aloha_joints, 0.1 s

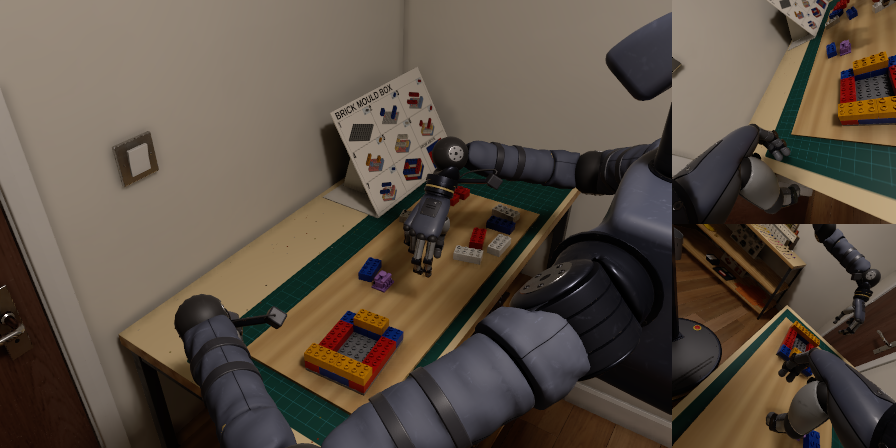R joints 49 38 -53 99 90 -80 -54, 466 -105 111, 0 1 -100, -20 98 1, 52, tips 15 13 125, 24 80 125, 6 80 125, -10 40 66, -21 39 59. L joints 46 64 -50 91 86 -54 -24, 560 341 106, 0 0 -100, -76 65 0, 42, tips 15 -18 124, 23 -75 125, 7 -75 125, -10 -40 66, -21 -39 60. Torso joints 765. Camera -77 727 852, 58 -60 -55, -73 -68 -4
[0.796, 1.111, -0.875, 1.590, 1.503, -0.948, -0.421, 0.44, 0.015, -0.018, 0.124, 0.023, -0.075, 0.125, 0.007, -0.075, 0.125, -0.010, -0.040, 0.066, -0.021, -0.039, 0.060, 0.856, 0.668, -0.918, 1.732, 1.572, -1.396, -0.937, 0.55, 0.015, 0.013, 0.125, 0.024, 0.080, 0.125, 0.006, 0.080, 0.125, -0.010, 0.040, 0.066, -0.021, 0.039, 0.059, 0.765]

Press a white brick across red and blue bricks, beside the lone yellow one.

[0.797, 1.110, -0.875, 1.589, 1.502, -0.948, -0.420, 0.44, 0.015, -0.018, 0.124, 0.023, -0.075, 0.125, 0.007, -0.076, 0.124, -0.010, -0.040, 0.065, -0.021, -0.039, 0.060, 0.834, 0.792, -0.851, 1.663, 1.667, -1.453, -1.109, 0.54, 0.015, 0.013, 0.124, 0.024, 0.081, 0.125, 0.006, 0.081, 0.125, -0.010, 0.040, 0.066, -0.021, 0.039, 0.059, 0.765]
